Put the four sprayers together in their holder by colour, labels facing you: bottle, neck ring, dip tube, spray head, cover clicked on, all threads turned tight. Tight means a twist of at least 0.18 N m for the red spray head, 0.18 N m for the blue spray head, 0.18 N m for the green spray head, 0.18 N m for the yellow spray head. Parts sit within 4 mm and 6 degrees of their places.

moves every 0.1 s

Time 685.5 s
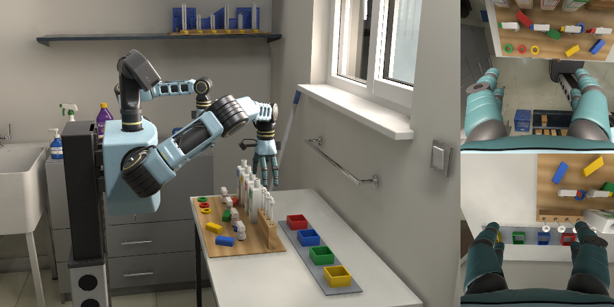C516 R529635651500600500477500597112t519434631i519566631m481566631r481434631e497568581 L472626736500600500522500402112t519566631i519434631m481434631r481566631e396580740

R499499499 L499499499
R499497499 L499497499
R499491499e500493501 L499491499e501492501
R499483498e500484501 L499483498e501484500
R499474498e500477501 L499474498e501476500
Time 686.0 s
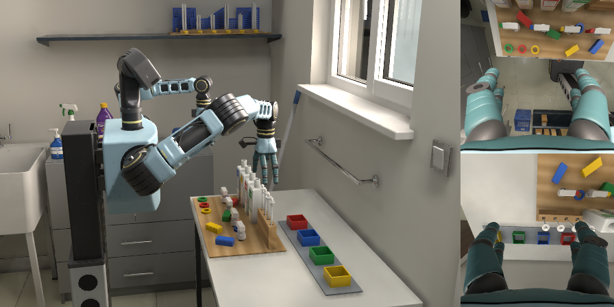C516 R529633651500600500477500597112t519434631i519566631m481566631r481434631e497566581 L472624736500600500522500402112t519566631i519434631m481434631r481566631e396578740

R499469498e499474501 L499469498e502474500
R499470498e500474501 L499469498e501474501
R499471499e500474501 L499471499e501474501
R499472499e500474501 L499472499e501474501
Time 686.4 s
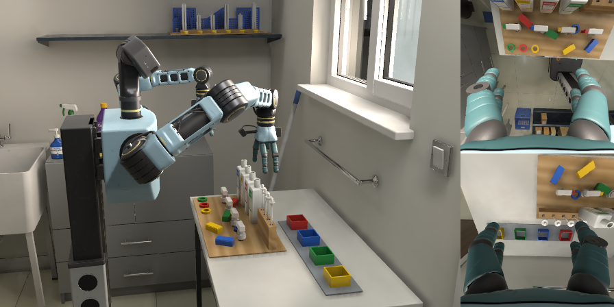C516 R528623651500600500477500597112t519434631i519566631m481566631r481434631e497557581 L472614736500600500522500402112t519566631i519434631m481434631r481566631e396569740

R499472499e500474501 L499472499e501474500
R499473498e500475501 L499473498e501474500
R499475498e500476501 L498474498e501475500
R499476498e501477501 L499475498e501476501
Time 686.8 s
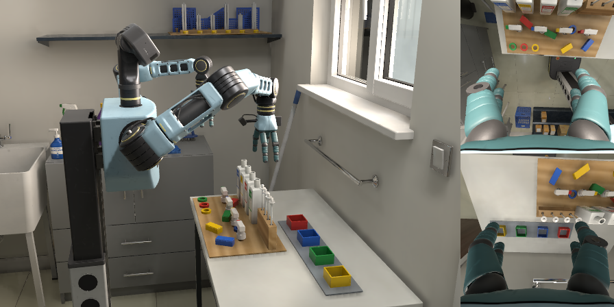C516 R528614651500600500477500597112t519434631i519566631m481566631r481434631e497548581 L472604736500600500522500402112t519566631i519434631m481434631r481566631e396560739

R499480499e502477502 L499480499e500476501
R499487499e502484502 L499487499e500482501
hold
hold
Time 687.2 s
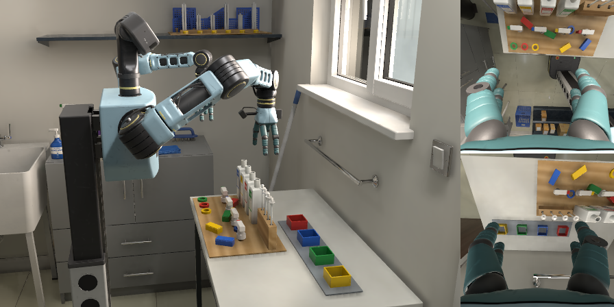C516 R528609651500600500477500597112t519434631i519566631m481566631r481434631e497542581 L472599736500600500522500402112t519566631i519434631m481434631r481566631e396553740

hold
R505504490500498500500
R511511481500496500500t500506500i500494500m500494500r500506500
R521521468500493500500t500512500i500488500m500488500r500512500
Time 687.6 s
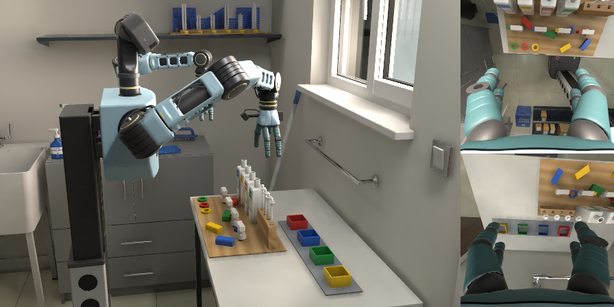C516 R531611648500600500475500597110t519437631i519563631m481563631r481437631e498542579 L472599736500600500522500402112t519566631i519434631m481434631r481566631e396553740

R528527460500491500500t500512500
R527526462500492500500t500511500i500489500m500489500r500511500
R521520470500493500500t500511500i500489500m500489500r500511500
R512511482t500501500i500499500m500499500r500501500
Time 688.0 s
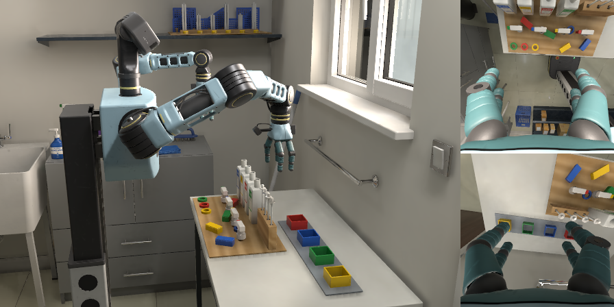C516 R540619636500600500466500594081t519452631i519550632m481550632r481450632e502546571 L472599736500600500522500402112t519566631i519434631m481434631r481566631e396553740

Rt500510500i500484500m500484500r500516500
R500501497t500504500i500497500m500497500r500503500
Rt500504499i500497499m500497499r500503499
Rt500508499i500489499m500489499r500511499
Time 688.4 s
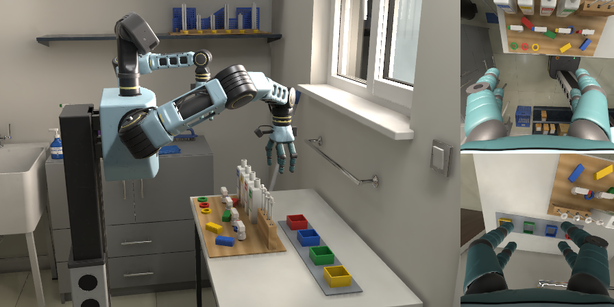C516 R540620635500600500465500594072t519457631i519544631m481544631r481456631e503547570 L472599736500600500522500402112t519566631i519434631m481434631r481566631e396553740

Rt500499499i500500499m500500499r500500499
Rt500498500i500501500m500501500r500499500
hold
R498498497
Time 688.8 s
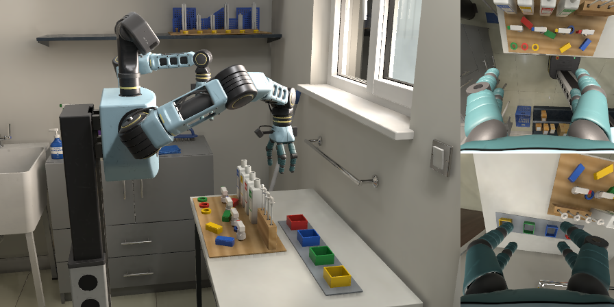C516 R540620635500600500465500594071t519456631i519543631m481543631r481457631e503547570 L472599736500600500522500402112t519566631i519434631m481434631r481566631e396553740

hold
hold
hold
hold
B500501502
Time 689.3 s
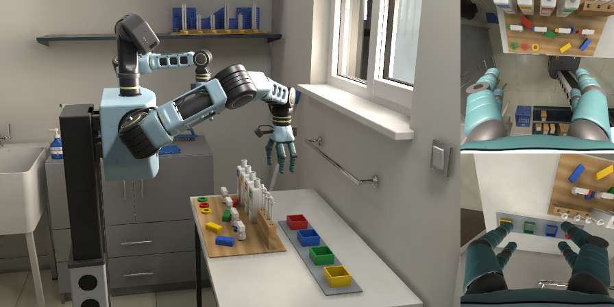C516 R540620634500600500465500594072t519456631i519544631m481544631r481456631e502547570 L472599736500600500522500402112t519566631i519434631m481434631r481566631e396553740

B501502508
B502505518
B504508529
B505511539
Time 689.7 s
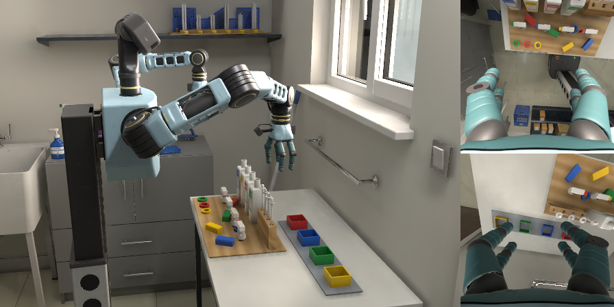C516 R540620642500600500461500592072t519456631i519544631m481544631r481456631e505547576 L467599740500600500527500404112t519566631i519434631m481434631r481566631e391553741

B506513547
B506515555
B507517562
B507520569
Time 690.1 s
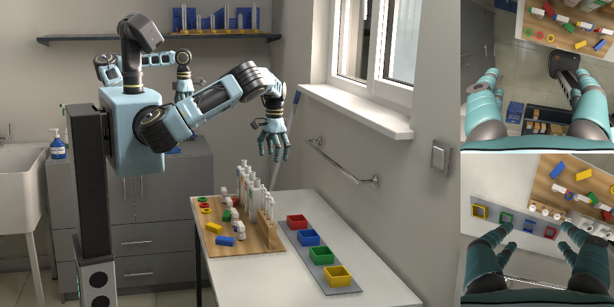C516 R535620668500600500447500585072t519456631i519544631m481544631r481456631e511547597 L449599754500600500541500409112t519566631i519434631m481434631r481566631e373553743

B508521575
B508522580
B509523583
B509524585
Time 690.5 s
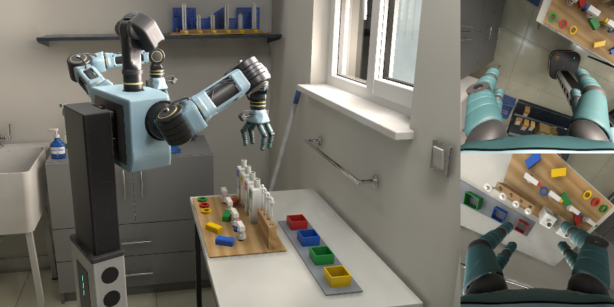C516 R522620704500600500430500571072t519456631i519544631m481544631r481456631e514547629 L418599769500600500560500420112t519566631i519434631m481434631r481566631e347553740

B509524586
B509524586
B509524584
B509523581
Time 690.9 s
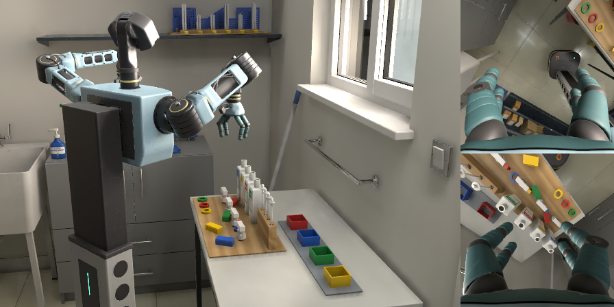C516 R498620739500600500414500552072t519456631i519544631m481544631r481456631e509546664 L382599776500600500578500437112t519566631i519434631m481434631r481566631e320553731

B508522578
B508521573
B507519567
B507516560
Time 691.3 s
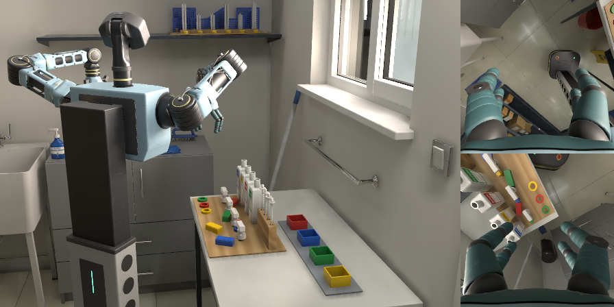C516 R471620763500600500405500532072t519456631i519544631m481544631r481456631e498546693 L350599776500600500589500455112t519566631i519434631m481434631r481566631e299553719

B506514552
B505512544
B504510535
B503507525
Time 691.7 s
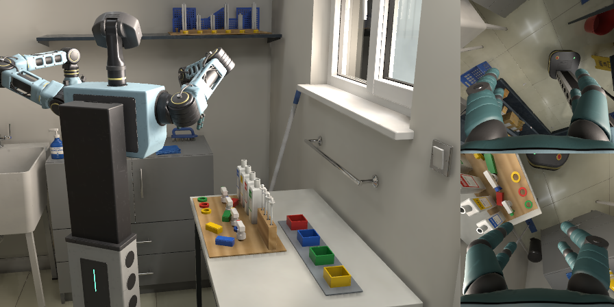C516 R452620776500600500402500520072t519456631i519544631m481544631r481456631e488546709 L330599771500600500594500467112t519566631i519434631m481434631r481566631e287553708

B502504515
hold
hold
hold
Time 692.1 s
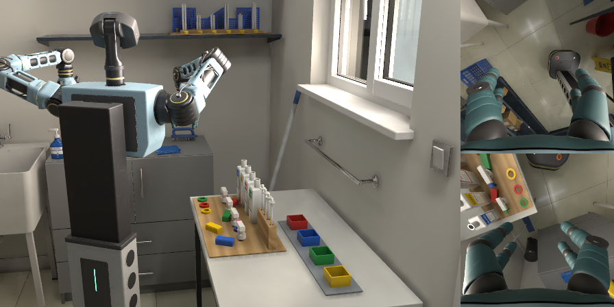C516 R449620778500600500401500517072t519456631i519544631m481544631r481456631e486546712 L326599770500600500595500470112t519566631i519434631m481434631r481566631e285553706

hold
hold
R510505499500498500500
R523512500500496500500
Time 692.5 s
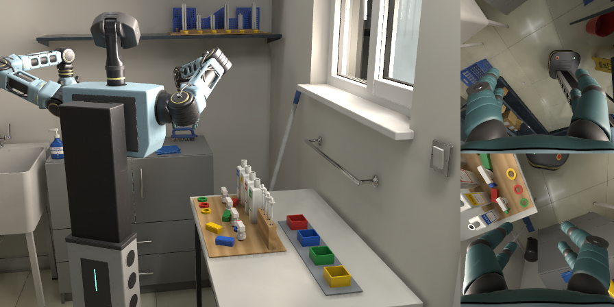C516 R449620778500600500401500517072t519456631i519544631m481544631r481456631e486547712 L326599770500600500595500470112t519566631i519434631m481434631r481566631e285553706

R544522501500493500500
R559529502500491500500
R569535502501490500500e535528493
R573538502500489500500e535533491
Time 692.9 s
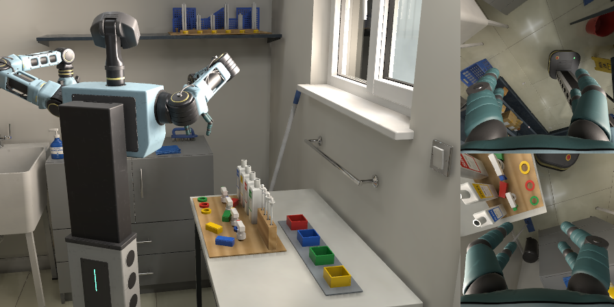C516 R466629778500600500400500507072t519456631i519544631m481544631r481456631e495552710 L327599770500600500595500470112t519566631i519434631m481434631r481566631e285553706

R573539502500489500500
R574539502500488500500e526536492
R574538502501488499500e522537493
R573538502501488499500e515536497
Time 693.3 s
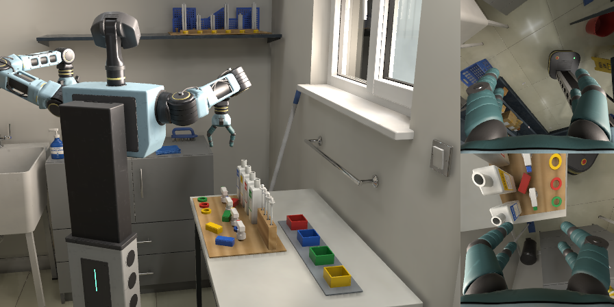C516 R491642779499600499400499494072t519456631i519544631m481544631r481456631e505565707 L327599770500600500595500470112t519566631i519434631m481434631r481566631e285553706

R567534502501490499500
R556529502501491499500
R537519501
R520510500501497499500
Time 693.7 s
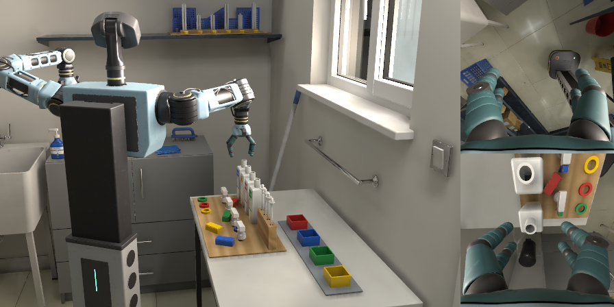C516 R511653780500600499402499483072t519456631i519544631m481544631r481456631e507574707 L327599770500600500595500470112t519566631i519434631m481434631r481566631e285553706

R508503500
hold
hold
hold
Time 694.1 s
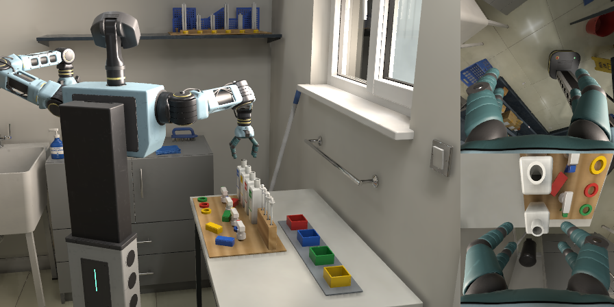C516 R513654780500600500402500482072t519456631i519544631m481544631r481456631e507575707 L327599770500600500595500470112t519566631i519434631m481434631r481566631e285553706

hold
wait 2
R499500498
hold
hold
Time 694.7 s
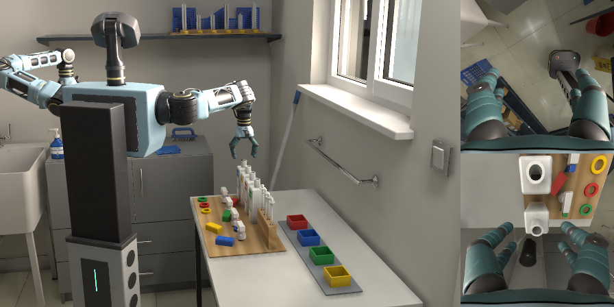C516 R513654780500600500402500482072t519456631i519544631m481544631r481456631e507575707 L327599770500600500595500470112t519566631i519434631m481434631r481566631e285553706

hold
R500511499
R500525499500499500500
R500540498
R501546498
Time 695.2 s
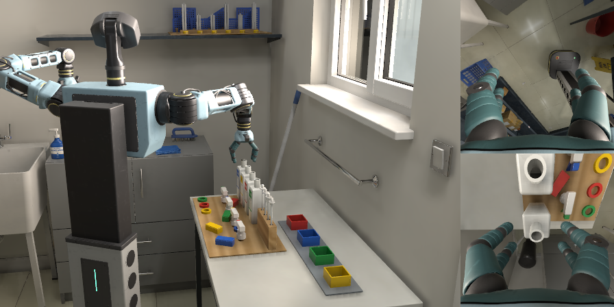C516 R513661780500600500402500481072t519456631i519544631m481544631r481456631e506579708 L327599770500600500595500470112t519566631i519434631m481434631r481566631e285553706

R501541498
R501531499
R500517499
hold
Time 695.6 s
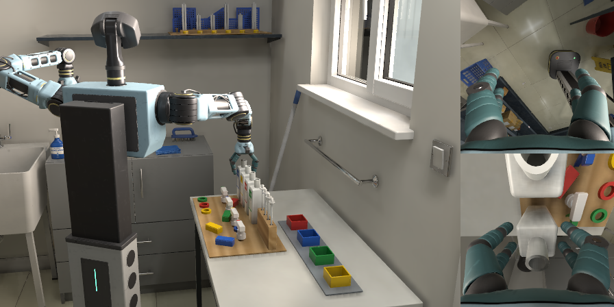C516 R513673780500600499402500481072t519456631i519544631m481544631r481456631e502587711 L327599770500600500595500470112t519566631i519434631m481434631r481566631e285553706

R499501498
Rt500506500i500495500m500495500r500505500
R500500498t500512500i500489500m500489500r500511500
Rt500512500i500489500m500489500r500511500
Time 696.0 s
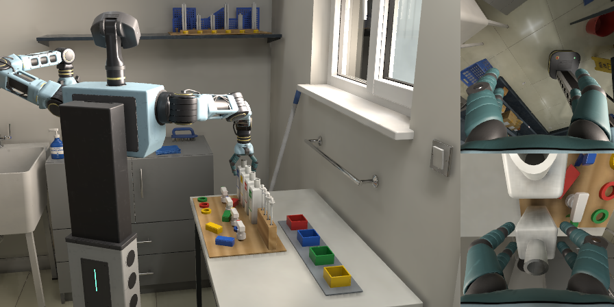C516 R513673780500600500402500481063t519461631i519540631m481540631r481460631e502587710 L327599770500600500595500470112t519566631i519434631m481434631r481566631e285553706

Rt500501500i500499500m500499500r500501500
Rt500506499i500490498m500490498r500510498
Rt500515497i500477495m500478495r500522495
Rt500524494i500465489m500466489r500534489
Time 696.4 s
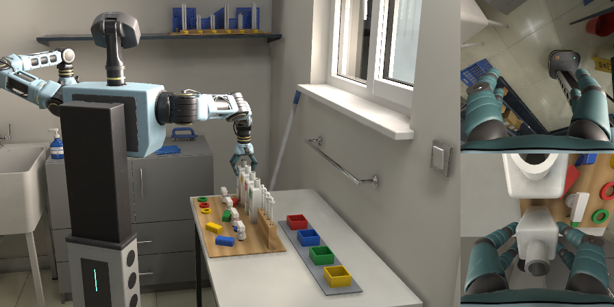C516 R513673780500600500402500481050t519468630i519534631m481533631r481467631e502587710 L327599770500600500595500470112t519566631i519434631m481434631r481566631e285553706

Rm500467490r500533490
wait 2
R500488499t500520495m500468490r500530491
R500474499
R500452499i500468490m500469490
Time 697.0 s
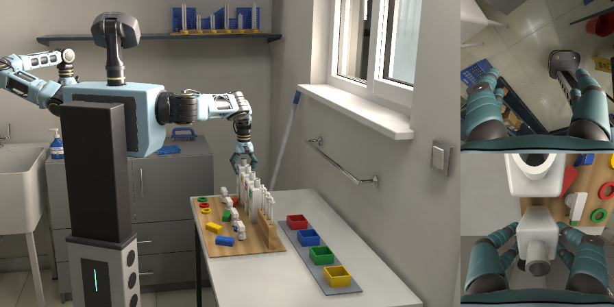C516 R513670780500600500402500481050t519468630i519534631m481533631r481467631e503585710 L327599770500600500595500470112t519566631i519434631m481434631r481566631e285553706

R500436497
R501423497500500501500
R502418495
R505418489e510459483
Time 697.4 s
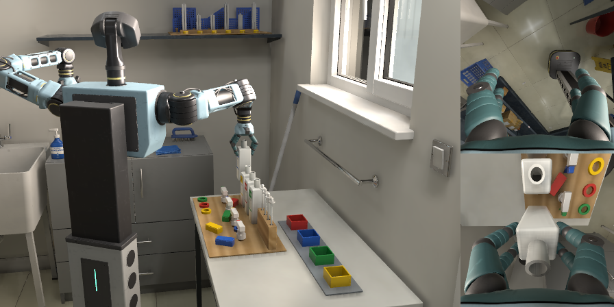C516 R513647780500600500402500481050t519468630i519534631m481533631r481467631e509572705 L327599770500600500595500470112t519566631i519434631m481434631r481566631e285553706

R509421481
R515431470
R521443459
R528462447
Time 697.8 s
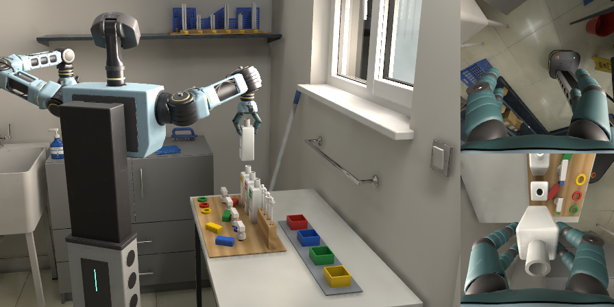C516 R517623772500600501402500481050t519468630i519534631m481533631r481467631e514560695 L326599770500600500595500470112t519566631i519434631m481434631r481566631e285553706

R533478437
R537495430
R538508428e528520434
R538519428e523530435
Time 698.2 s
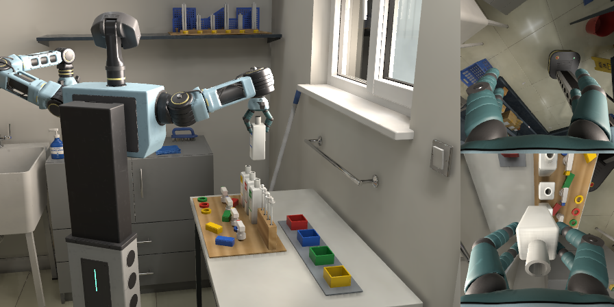C516 R529619750500600501402500481050t519468630i519534631m481533631r481467631e525560673 L327599770500600500595500470112t519566631i519434631m481434631r481566631e285554706

R536526429e516536435
R536531431e509537437
R535534432499499500500
R535536432
